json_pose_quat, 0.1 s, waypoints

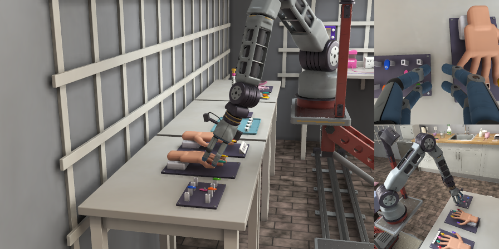R 592 420 91, 45 -2 -90, -2 -100 1, 19, tips 18 -17 146, 18 17 147, -18 17 146, -18 -17 146. Camera 324 1876 606, 23 -94 -26, -97 -23 -2
{"arm": {"position": [0.592, 0.420, 0.091], "rotation": [0.007, 0.973, -0.008, 0.229], "gripper": 0.019, "thumb": [0.018, -0.017, 0.146], "index": [0.018, 0.017, 0.147], "middle": [-0.018, 0.017, 0.146], "ring": [-0.018, -0.017, 0.146]}}

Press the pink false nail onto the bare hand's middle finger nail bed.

{"arm": {"position": [0.608, 0.484, 0.085], "rotation": [0.005, 0.979, -0.009, 0.203], "thumb": [0.018, -0.016, 0.146], "index": [0.018, 0.017, 0.146], "middle": [-0.018, 0.016, 0.146]}}
